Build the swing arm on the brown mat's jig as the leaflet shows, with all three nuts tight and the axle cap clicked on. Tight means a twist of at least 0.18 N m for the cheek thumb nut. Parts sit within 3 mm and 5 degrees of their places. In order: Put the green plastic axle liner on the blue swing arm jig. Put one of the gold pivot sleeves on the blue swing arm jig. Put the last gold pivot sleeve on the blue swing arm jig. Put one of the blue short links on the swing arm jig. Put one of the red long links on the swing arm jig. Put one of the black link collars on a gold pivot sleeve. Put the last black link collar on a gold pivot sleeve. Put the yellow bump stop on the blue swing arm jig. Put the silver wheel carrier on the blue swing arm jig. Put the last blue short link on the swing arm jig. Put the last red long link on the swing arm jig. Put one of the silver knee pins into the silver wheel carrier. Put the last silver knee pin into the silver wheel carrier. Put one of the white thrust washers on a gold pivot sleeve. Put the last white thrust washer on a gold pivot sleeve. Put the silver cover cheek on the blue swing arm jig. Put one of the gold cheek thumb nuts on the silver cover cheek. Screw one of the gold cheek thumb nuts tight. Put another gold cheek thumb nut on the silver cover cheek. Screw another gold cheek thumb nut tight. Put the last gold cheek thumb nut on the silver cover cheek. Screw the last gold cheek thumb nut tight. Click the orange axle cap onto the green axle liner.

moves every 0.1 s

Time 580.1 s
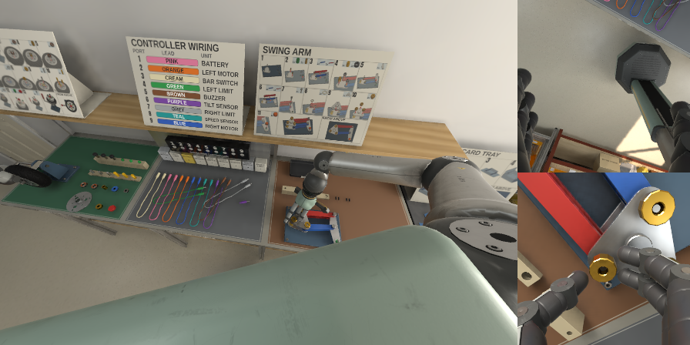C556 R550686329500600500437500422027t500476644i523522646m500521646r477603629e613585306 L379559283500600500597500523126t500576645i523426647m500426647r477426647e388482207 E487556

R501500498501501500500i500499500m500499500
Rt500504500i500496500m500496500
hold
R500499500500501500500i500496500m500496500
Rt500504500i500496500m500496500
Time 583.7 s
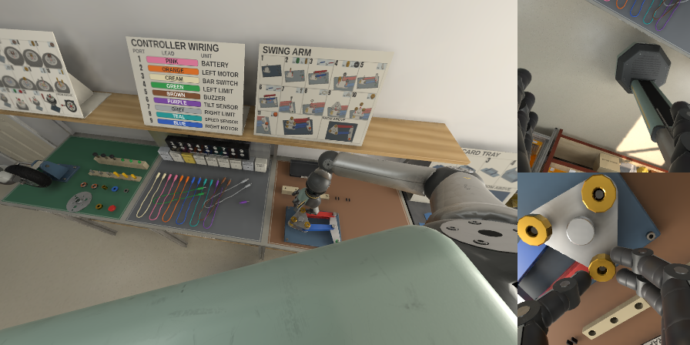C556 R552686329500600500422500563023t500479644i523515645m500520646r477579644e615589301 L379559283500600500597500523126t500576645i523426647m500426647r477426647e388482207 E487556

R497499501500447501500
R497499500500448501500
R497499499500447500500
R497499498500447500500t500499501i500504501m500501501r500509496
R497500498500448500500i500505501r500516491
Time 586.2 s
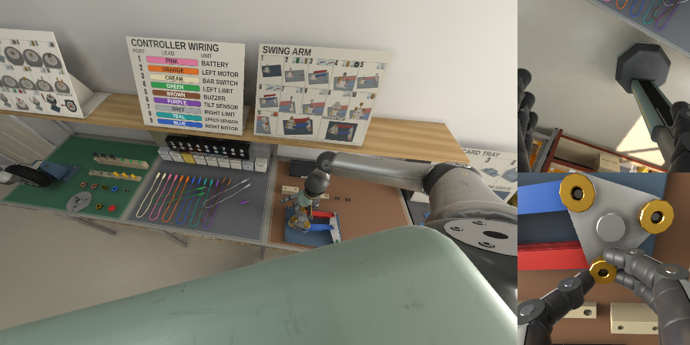C556 R552686330500600501401500515016t500483644i523509646m500517646r477598633e615587303 L379559283500600500597500523126t500576645i523426647m500426647r477426647e388482207 E487556

R504499499500552500500t500521491i500484493m500481493r500494505
R504499499501552500500r500493505
R503499498501553500500t500520491r500493505
R503499497500553500500i500485493r500493504e502501497
R503499497500553500500r500493504
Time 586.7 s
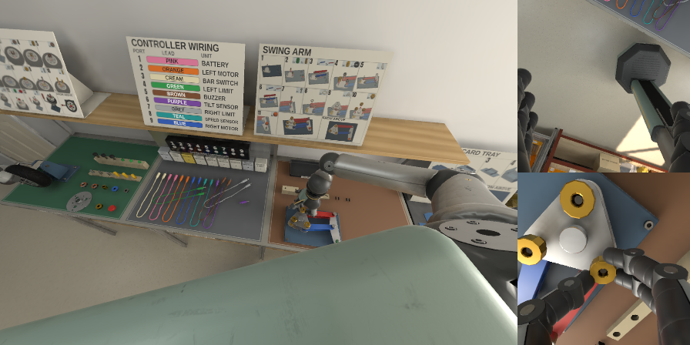C556 R553686329500600501458499591016t500483644i523508646m500516646r477588640e616589300 L379559283500600500597500523126t500576645i523426647m500426647r477426647e388482207 E487556

R502499497500552500500r500493504
R501499496500552500500r500493504
R501499496500549500500
R501499498500530500500
R501499499500510500500
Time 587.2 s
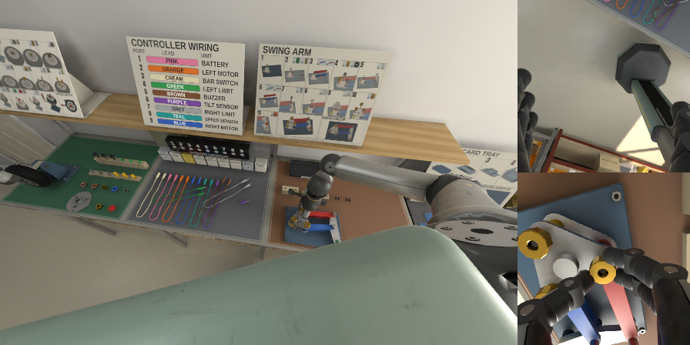C556 R553686327500600501532499595016t500483644i523508646m500516646r477580644e617592298 L379559283500600500597500523126t500576645i523426647m500426647r477426647e388482207 E487556

hold
hold
hold
hold
hold
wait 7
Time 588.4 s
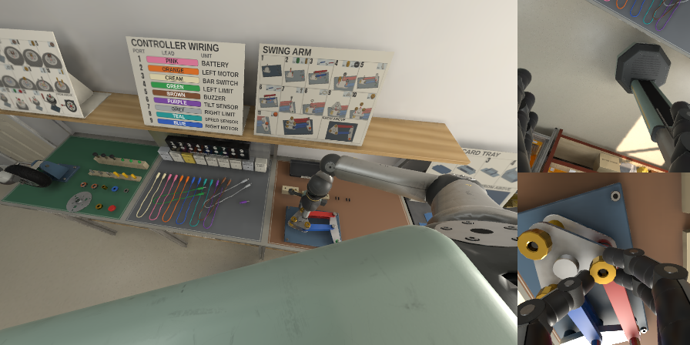C556 R553686327500600501533499594016t500483644i523508646m500516646r477580645e617592298 L379559283500600500597500523126t500576645i523426647m500426647r477426647e388482207 E487556

Rt500515494i500490496m500487495
R501499500500496500500t500504499i500497499m500496499
R501498501500477500500t500499500i500501500m500501500
R501497502500457500500
R501498503500449500500t500500499i500500499
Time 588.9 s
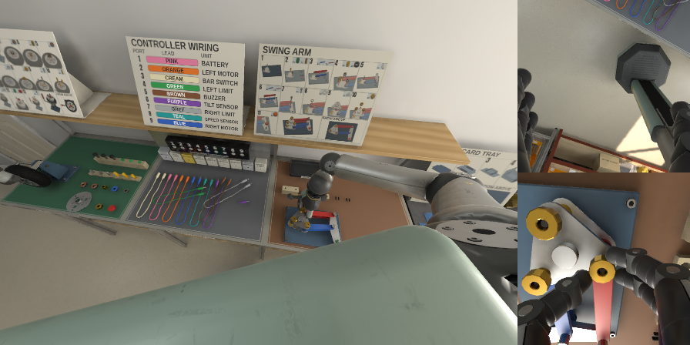C556 R553686328500600501490499600020t500480645i523512647m500518647r477580645e616591298 L379559283500600500597500523126t500576645i523426647m500426647r477426647e388482207 E487556

R500499503500447500500t500500499i500500499m500501500e498493508
R499499502500447500500t500498499i500501499m500503500
R498499501499447500500t500496500i500506499m500504500r500508495
R497500501499447500500t500495500i500510499r500513492
R497499501500448501500t500497501i500510500r500514492
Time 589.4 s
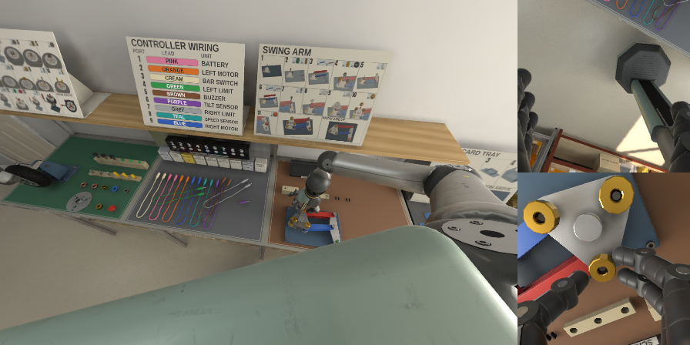C556 R552686330500600500411500546027t500476644i523519645m500521646r477589639e615588302 L379559283500600500597500523126t500576645i523426647m500426647r477426647e388482207 E487556

R497499500500448501500t500500501i500505501r500513491
R497499500500448500500i500501501r500510492
R497500499500447500500r500507494
R497500498500447500500t500501500r500505496e497495507
R496500497500447500500
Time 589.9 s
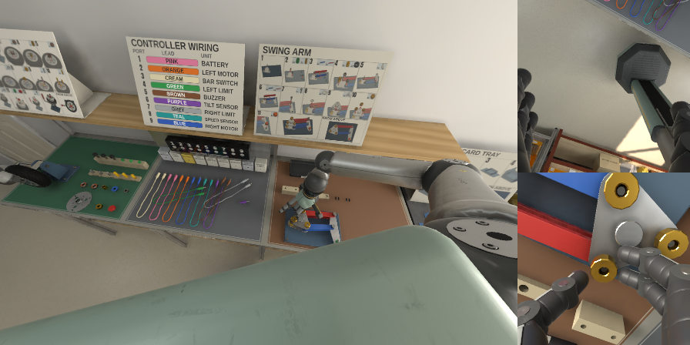C556 R550686329500600500413501450027t500476645i523522647m500521646r477602629e614587305 L379559283500600500597500523126t500576645i523426647m500426647r477426647e388482207 E487556

R497501497500451501500
R499501497500470501500
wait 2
R500499499500500500500
Rt500502500i500498500m500499500
Rt500506500i500495500m500495500
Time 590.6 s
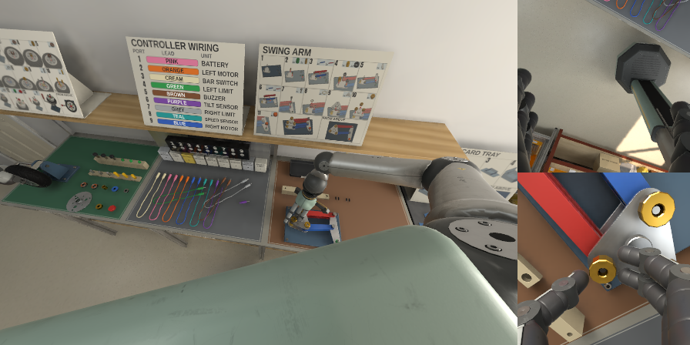C556 R550686329500600500437500422027t500477645i523522647m500521646r477603629e613586306 L379559283500600500597500523126t500576645i523426647m500426647r477426647e388482207 E487556

R500499500501501500500
Rt500506500i500495500m500495500
Rt500506500i500495500m500495500
R501500499500501500500t500501500i500495500m500500499
Ri500495500m500500499
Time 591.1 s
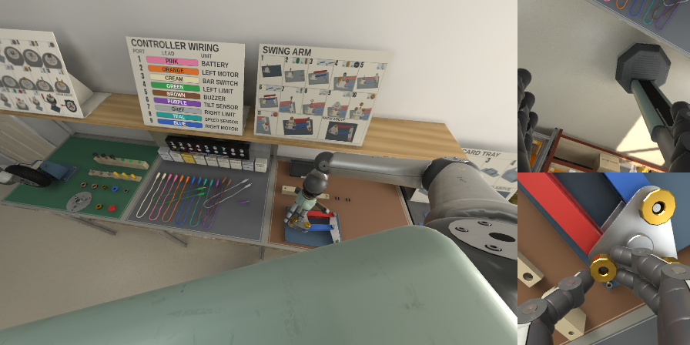C556 R550686329500600501436501423018t500482646i523515647m500518647r477603629e614586306 L379559283500600500597500523126t500576645i523426647m500426647r477426647e388482207 E487556

Rt500506498i500497499m500495499
R501499499500504500500t500515494i500492496m500488496r500497503
R501499500500519500500t500519492i500489495m500485495r500493506
R502500500500536500500r500492506
R503499500500543500500r500493506
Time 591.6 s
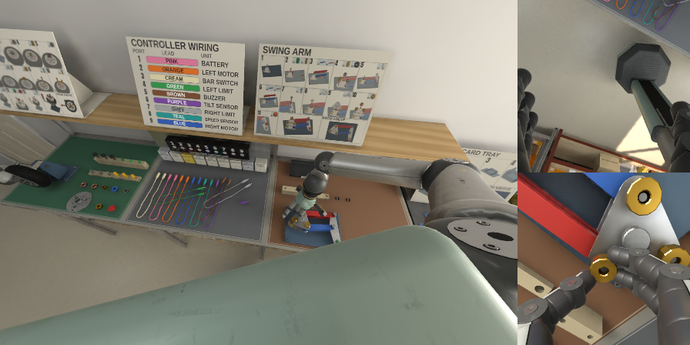C556 R550686329500600501417500445015t500484645i523513646m500516646r477597634e614586305 L379559283500600500597500523126t500576645i523426647m500426647r477426647e388482207 E487556

R503499500500545500500t500518492i500489496m500485495r500494505
R503499499500545500500t500520491i500487495m500484494r500493504
R503499499500545500500t500522489i500486494m500482493r500495503e501501498
R503499498500545500500t500523488i500485493m500481492
R503499498500542500500
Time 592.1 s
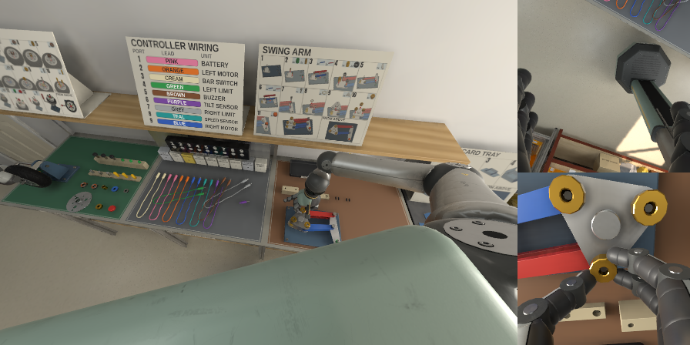C556 R552686330500600501403500525014t500484645i523512646m500516646r477585643e615588302 L379559283500600500597500523126t500576645i523426647m500426647r477426647e388482207 E487556

R501499498500526500500t500521490i500487494m500483493
R500499499501509500500t500523489i500486493m500481492
hold
hold
R500499499500519500500
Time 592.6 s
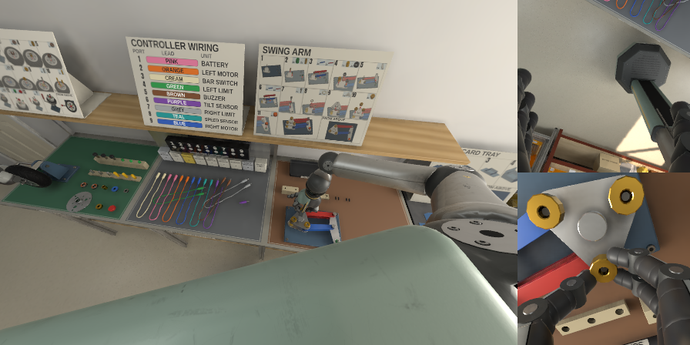C556 R552687330500600501412499547014t500484645i523512645m500516646r477584643e615588301 L379559283500600500597500523126t500576645i523426647m500426647r477426647e388482207 E487556

R501499498500539500500
R501498497500546500500
R501498497500544500500
R500499498500528500500
hold
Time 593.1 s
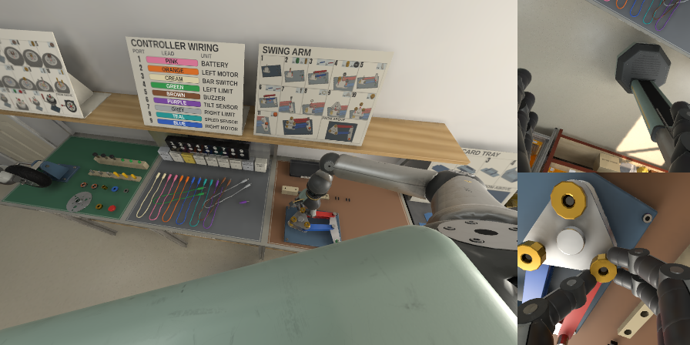C556 R553687328500600501461499592014t500484645i523512645m500516646r477584643e616590299 L379559283500600500597500523126t500576645i523426647m500426647r477426647e388482207 E487556

R499498500
hold
R499498500500503500500
R499498499500516500500
R500499498500527500500
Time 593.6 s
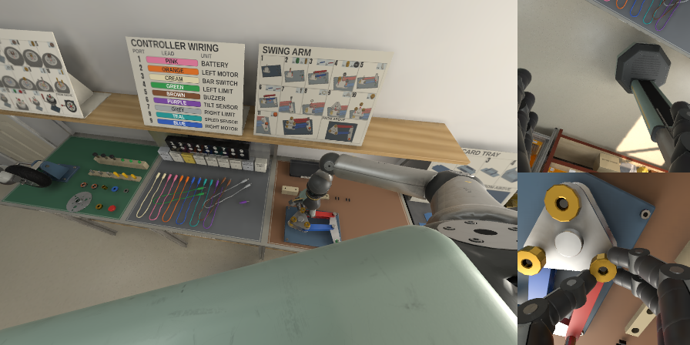C556 R554687328501600501472500596013t500484645i523512645m500516646r477584643e616591299 L379559283500600500597500523126t500576645i523426647m500426647r477426647e388482207 E487556

R499498498501521501500
Re500498502
R498498500500502500500
hold
Ri500484493m500484493
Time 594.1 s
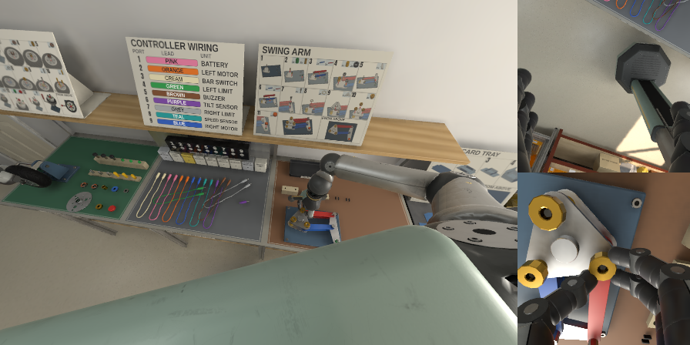C556 R554687328500600501490499599011t500485644i523513646m500514646r477584643e616591298 L379559283500600500597500523126t500576645i523426647m500426647r477426647e388482207 E487556

Rt500517492i500487495m500488495r500504498
Rt500506498i500496499m500496499r500501499
Rt500499500i500501500m500501500r500499500
Rr500499501
Ri500501500
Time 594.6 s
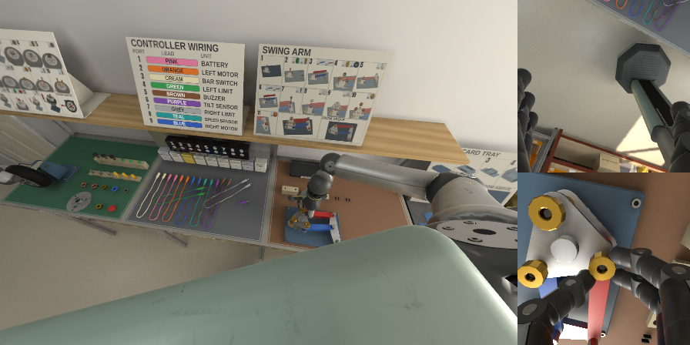C556 R554686328501600501490499600015t500483645i523515646m500516646r477584643e616591298 L379559283500600500597500523126t500576645i523426647m500426647r477426647e388482207 E487556

Rt500500499i500501500m500501500
Rt500497500i500503500m500503500r500502499
Rt500493499i500508500m500508500r500508495
R498499499t500492499i500508500m500509500r500512491
Rt500492499i500505500m500506500r500508494
Rt500497500m500502500r500511491
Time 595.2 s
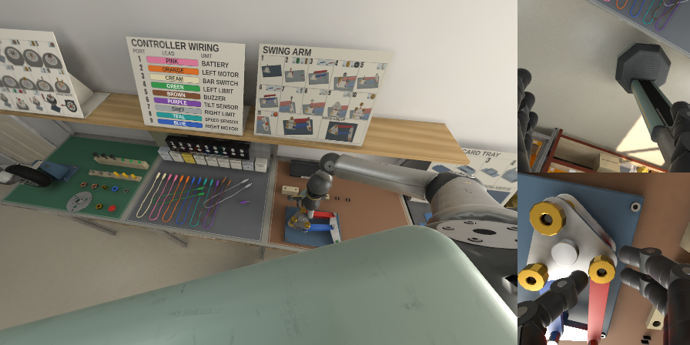C556 R553686328500600501490499600031t500475644i523523646m500524646r477592638e616591299 L379559283500600500597500523126t500576645i523426647m500426647r477426647e388482207 E487556

Rr500511491
Rt500501500m500499500r500509492
Rr500507494
Rr500504496
hold
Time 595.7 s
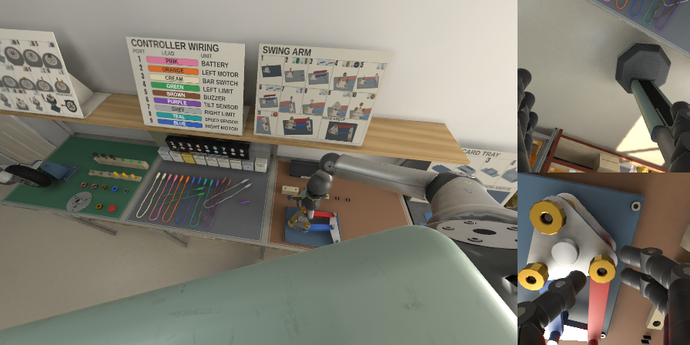C556 R553686328500600501490499600032t500474644i523523646m500524646r477601631e616591299 L379559283500600500597500523126t500576645i523426647m500426647r477426647e388482207 E487556

hold
Rt500502500i500499500m500498500
R500499500500496500500
R500499501500477500500t500508498i500493499m500493499r500497503
R499498502499457500500t500501500i500499500m500499500r500501500
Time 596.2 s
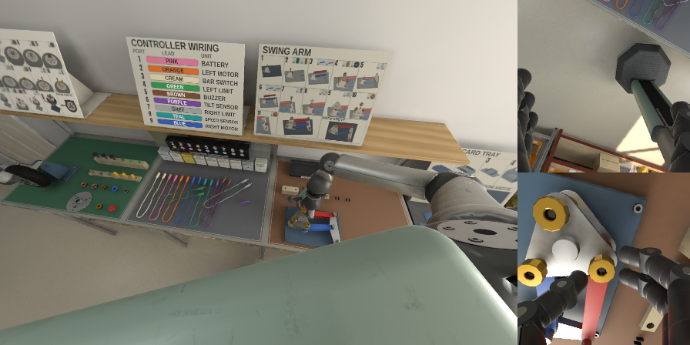C556 R553686328500600501476499597027t500476644i523521646m500521646r477602630e616590299 L379559283500600500597500523126t500576645i523426647m500426647r477426647e388482207 E487556

R499498503499447500500t500504499i500497499m500497499r500499501
R498499502500447501500t500498501i500502501m500502501r500501499e498493508
R497500501500446501500i500502501m500502501r500501499
R498501501500449500500
R498501500500469500500
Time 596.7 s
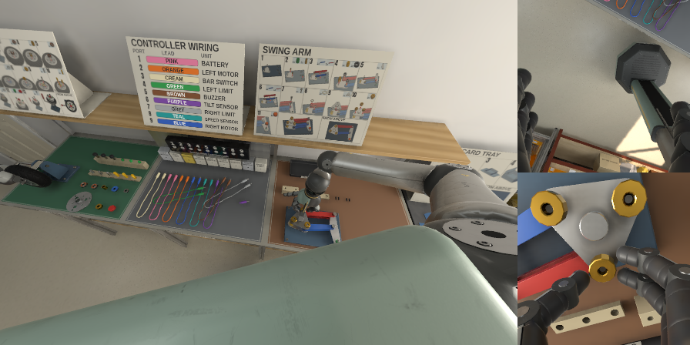C556 R552686330500600500406500533026t500477644i523521647m500521647r477601631e615588303 L379559283500600500597500523126t500576645i523426647m500426647r477426647e388482207 E487556

R499500499500489500500
hold
R501499499
Rt500501500i500498500m500498500
Rt500504500i500495500m500495500
Rm500495500
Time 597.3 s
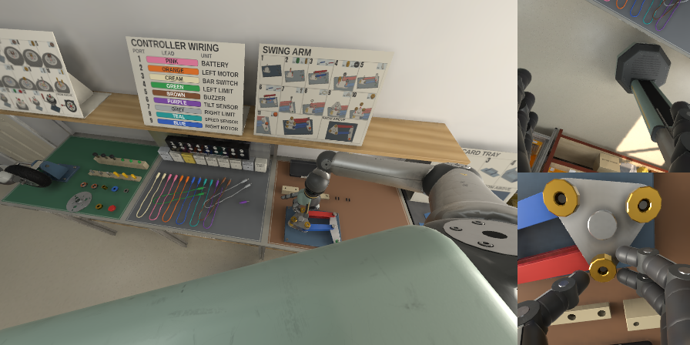C556 R552686330500600500403500524024t500478644i523520647m500519647r477601631e614588303 L379559283500600500597500523126t500576645i523426647m500426647r477426647e388482207 E487556

R500500499501501500500t500504501i500495500m500495500
Rt500504501i500495500m500494500
Rt500499500i500495500m500500499
R500499499500501500500i500495500
Rt500502499i500499499m500498499
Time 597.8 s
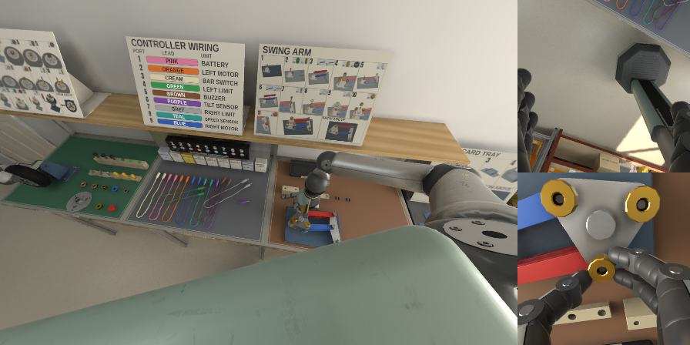C556 R552686330500600501403500526019t500479645i523513647m500517647r477601631e615588303 L379559283500600500597500523126t500576645i523426647m500426647r477426647e388482207 E487556

Rt500511497i500494498m500491498r500500499
R501500499500501500500t500518493i500489495m500486495r500497503
R501500498500504500500t500518493i500488495m500486495r500494505
R502499498500520500500r500493505
R503499497500537500500t500517493i500487495m500485495r500493505
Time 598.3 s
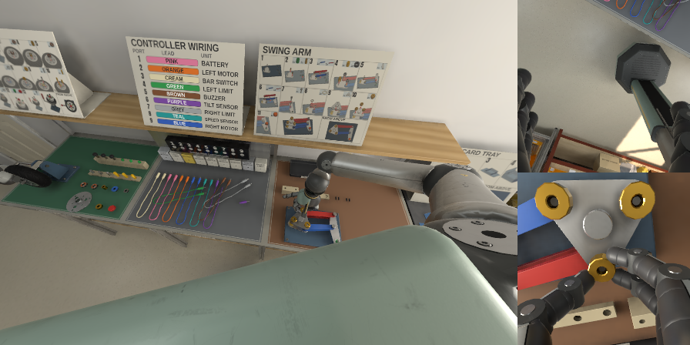C556 R552686330500600501408500538014t500483644i523512646m500515646r477595636e615588302 L379559283500600500597500523126t500576645i523426647m500426647r477426647e388482207 E487556

R503499496500545500500t500519492i500486494m500483494r500494505
R502499496500544500500t500521490i500485493m500482492r500493504
R501499498501528500500t500522490m500480491r500495503
R501499499500511500500r500499500
Ri500487494
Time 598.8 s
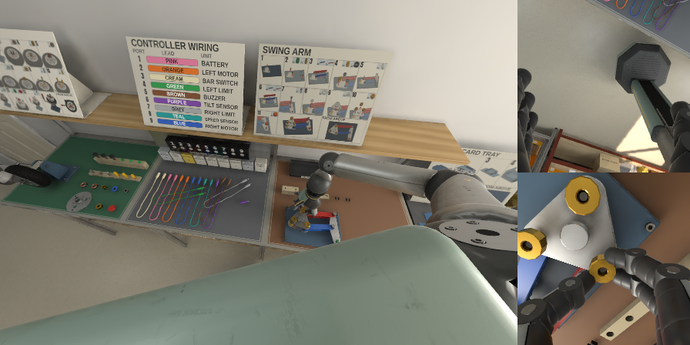C556 R553686329500600501444500583014t500483644i523510646m500515647r477583644e616590300 L379559283500600500597500523126t500576645i523426647m500426647r477426647e388482207 E487556

R500499500
hold
hold
R501499499501515500500
R501499498501527500500
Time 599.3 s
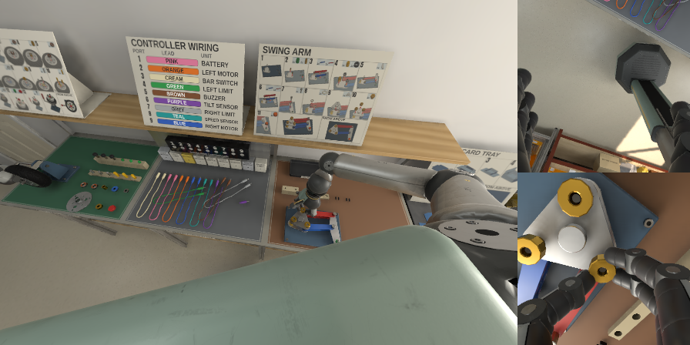C556 R553686329500600501456499590014t500483644i523510646m500515647r477583643e616590300 L379559283500600500597500523126t500576645i523426647m500426647r477426647e388482207 E487556

R501499498500521500500
hold
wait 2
Rt500511496i500494498m500489496r500503498
Rt500501500i500499500m500499500r500501500
Rt500499500i500501500m500501500
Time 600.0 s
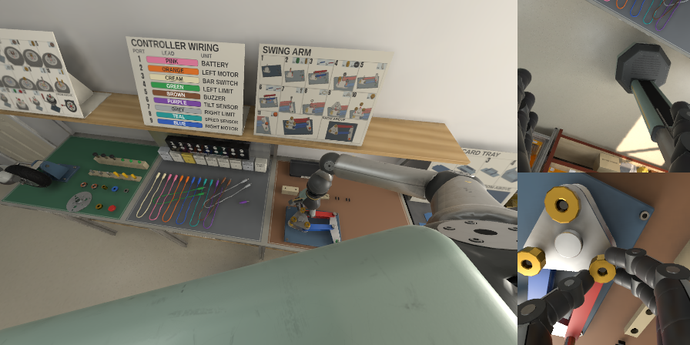C556 R553686329500600501467499594017t500482645i523510646m500516647r477583644e616590299 L379559283500600500597500523126t500576645i523426647m500426647r477426647e388482207 E487556

hold
Rt500500499i500501499m500500499
Rt500500499i500502500m500501500
Rt500496499i500508500m500505500r500504497
Rt500493500i500513501m500507500r500511493
